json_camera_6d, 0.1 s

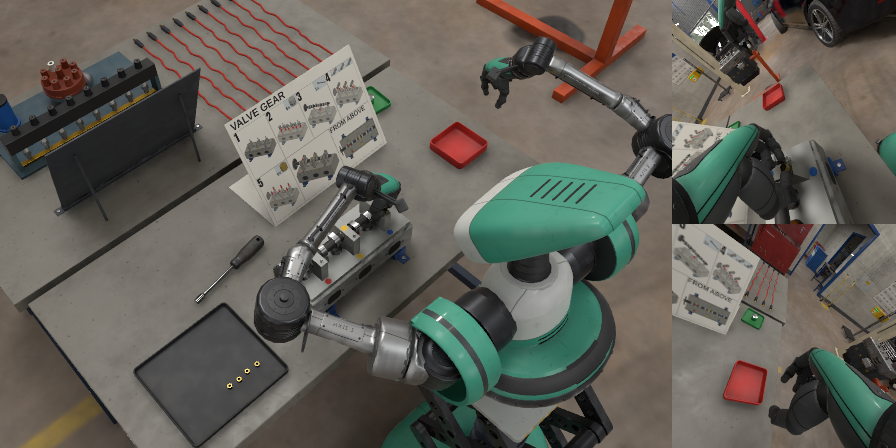R 385 -313 1678, 2 61 79, -43 -71 56, 22, tips 15 21 124, 16 72 125, 6 44 74, -10 40 66, -21 39 60. L 113 -28 1590, 0 61 79, -58 65 -50, 7, tips 17 -31 106, 18 -63 108, 6 -44 74, -9 -40 66, -22 -39 59. Base. Camera 1404, -2 -61 -80
{"right": {"position": [0.385, -0.313, 1.678], "rotation": [-0.902, 0.354, -0.246, -0.431, -0.710, 0.557], "gripper": 0.022, "thumb": [0.015, 0.021, 0.124], "index": [0.016, 0.072, 0.125], "middle": [0.006, 0.044, 0.074], "ring": [-0.010, 0.040, 0.066], "little": [-0.021, 0.039, 0.060]}, "left": {"position": [0.113, -0.028, 1.590], "rotation": [0.816, 0.456, -0.356, -0.578, 0.648, -0.496], "gripper": 0.007, "thumb": [0.017, -0.031, 0.106], "index": [0.018, -0.063, 0.108], "middle": [0.006, -0.044, 0.074], "ring": [-0.009, -0.040, 0.066], "little": [-0.022, -0.039, 0.059]}, "base": [0.000, 0.000, 0.000]}

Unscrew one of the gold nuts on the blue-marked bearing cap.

{"right": {"position": [0.385, -0.313, 1.679], "rotation": [-0.902, 0.354, -0.246, -0.431, -0.709, 0.558], "gripper": 0.022, "thumb": [0.015, 0.021, 0.124], "index": [0.016, 0.073, 0.125], "middle": [0.006, 0.044, 0.074], "ring": [-0.010, 0.040, 0.066], "little": [-0.021, 0.039, 0.060]}, "left": {"position": [0.114, -0.028, 1.592], "rotation": [0.481, 0.691, -0.540, -0.877, 0.388, -0.284], "gripper": 0.007, "thumb": [0.017, -0.031, 0.106], "index": [0.018, -0.063, 0.108], "middle": [0.006, -0.044, 0.074], "ring": [-0.009, -0.040, 0.065], "little": [-0.021, -0.039, 0.059]}, "base": [0.000, 0.000, 0.000]}
